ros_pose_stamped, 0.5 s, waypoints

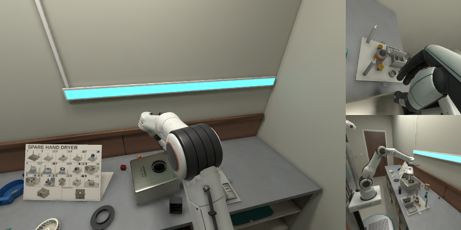R 568 -28 177, -7 -3 -100, -51 -86 6, 27, tips 21 42 176, 33 91 178, 9 90 177, -14 57 94, -30 55 85. Base. Camera 31 135 776, 86 -21 -47, -24 -97 0
pose: {position: {x: 0.5682, y: -0.0276, z: 0.1772}, orientation: {x: 0.963, y: -0.265, z: -0.029, w: 0.024}}
gripper: {position: 0.0270}
thumb: {thumb_x: 0.0209, thumb_y: 0.0423, thumb_z: 0.1762}
index: {index_x: 0.0332, index_y: 0.0908, index_z: 0.1780}
middle: {middle_x: 0.0093, middle_y: 0.0904, middle_z: 0.1775}
ring: {ring_x: -0.0143, ring_y: 0.0567, ring_z: 0.0939}
little: {little_x: -0.0302, little_y: 0.0552, little_z: 0.0849}
base: {forward: 0.0000, left: 0.0000, turn_left: 0.000}

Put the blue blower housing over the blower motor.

pose: {position: {x: 0.5683, y: -0.0289, z: 0.1770}, orientation: {x: 0.963, y: -0.265, z: -0.029, w: 0.024}}
gripper: {position: 0.0269}
thumb: {thumb_x: 0.0208, thumb_y: 0.0421, thumb_z: 0.1762}
index: {index_x: 0.0331, index_y: 0.0913, index_z: 0.1781}
middle: {middle_x: 0.0091, middle_y: 0.0910, middle_z: 0.1775}
ring: {ring_x: -0.0144, ring_y: 0.0572, ring_z: 0.0936}
little: {little_x: -0.0298, little_y: 0.0551, little_z: 0.0848}
base: {forward: 0.0012, left: 0.0267, turn_left: 0.000}
